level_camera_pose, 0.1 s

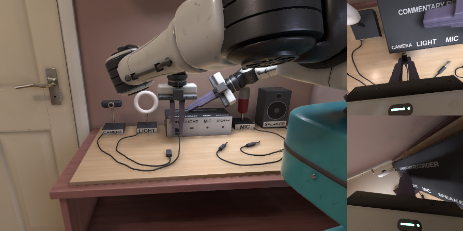R 66 260 872, -86 51 1, 45 75 -49, 0. L 11 311 766, 0 100 0, 100 0 9, 16. Base. Camera 369, 0 32 95, 100 1 0
R516565468414551501545575451000 L503578441500600500600500509016 B500500500

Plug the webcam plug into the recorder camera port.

R516569467416554500547573450000 L502579443500600499600500509000
